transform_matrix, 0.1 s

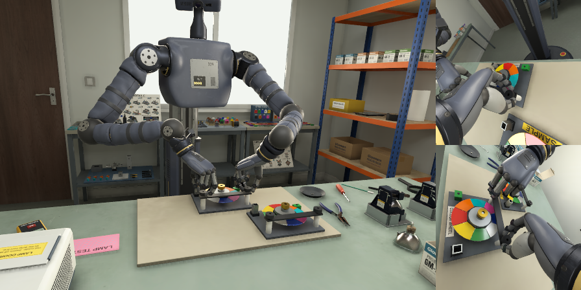R 404 -131 80, 0 0 -100, 75 66 0, 17, tips 14 30 124, 24 62 125, 7 64 125, -10 40 59, -21 40 54. L 438 23 79, 0 1 -100, 86 52 1, 17, tips 17 -31 124, 24 -62 125, 6 -64 125, -10 -40 60, -21 -40 55. Base. Camera 1147 -489 444, -85 47 -24, 47 88 3
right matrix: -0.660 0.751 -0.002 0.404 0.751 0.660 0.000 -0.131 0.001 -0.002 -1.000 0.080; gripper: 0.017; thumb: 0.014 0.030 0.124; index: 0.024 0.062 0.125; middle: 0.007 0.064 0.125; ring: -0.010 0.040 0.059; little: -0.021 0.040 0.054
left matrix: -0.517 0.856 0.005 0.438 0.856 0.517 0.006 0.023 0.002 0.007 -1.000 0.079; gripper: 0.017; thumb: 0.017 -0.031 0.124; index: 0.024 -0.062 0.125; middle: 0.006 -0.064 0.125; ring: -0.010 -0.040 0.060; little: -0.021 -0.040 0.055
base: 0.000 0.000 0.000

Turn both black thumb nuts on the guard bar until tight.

right matrix: -0.444 0.896 -0.003 0.404 0.896 0.444 0.000 -0.131 0.001 -0.002 -1.000 0.081; gripper: 0.020; thumb: 0.014 0.028 0.124; index: 0.024 0.064 0.125; middle: 0.007 0.066 0.125; ring: -0.010 0.040 0.061; little: -0.021 0.040 0.055
left matrix: -0.287 0.958 -0.002 0.439 0.958 0.287 0.002 0.021 0.002 -0.002 -1.000 0.080; gripper: 0.019; thumb: 0.017 -0.030 0.124; index: 0.023 -0.064 0.125; middle: 0.006 -0.066 0.125; ring: -0.010 -0.040 0.062; little: -0.021 -0.040 0.056
